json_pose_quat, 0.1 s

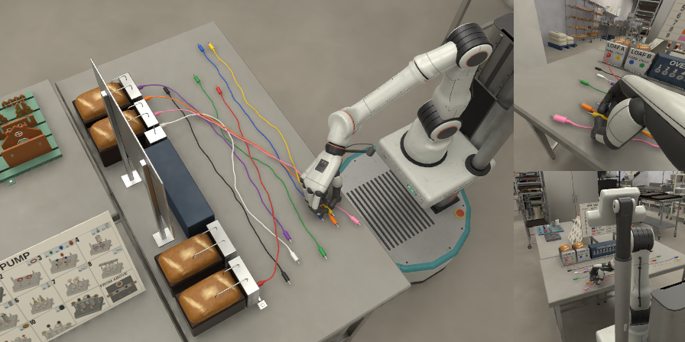R 534 62 2, 2 44 -90, 98 17 11, 0, tips 24 52 155, 26 81 157, 9 62 105, -14 57 94, -30 55 85. Base. Camera 1184 589 1583, -29 -42 -86, -86 51 4
{"arm": {"position": [0.534, 0.062, 0.002], "rotation": [0.137, -0.616, -0.754, -0.183], "gripper": 0.000, "thumb": [0.024, 0.052, 0.155], "index": [0.026, 0.081, 0.157], "middle": [0.009, 0.062, 0.105], "ring": [-0.014, 0.057, 0.094], "little": [-0.030, 0.055, 0.085]}, "base": [0.000, 0.000, 0.000]}

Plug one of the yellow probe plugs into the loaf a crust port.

{"arm": {"position": [0.532, 0.062, -0.001], "rotation": [0.140, -0.617, -0.753, -0.180], "thumb": [0.025, 0.056, 0.153], "index": [0.027, 0.077, 0.155], "middle": [0.009, 0.062, 0.104], "ring": [-0.014, 0.057, 0.092], "little": [-0.030, 0.055, 0.083]}}
